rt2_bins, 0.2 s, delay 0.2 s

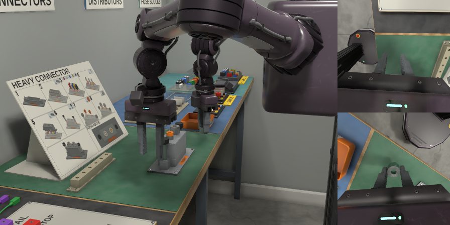R 345 -211 48, 1 0 -100, -60 80 0, 30. L 371 266 132, 0 0 -100, 100 -8 0, 31. Base. Camera 75 1106 464, 28 -92 -26, -96 -29 0

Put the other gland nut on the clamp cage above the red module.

0 135 156 149 124 126 199 254 128 128 128 128 128 128 184 128 128 128
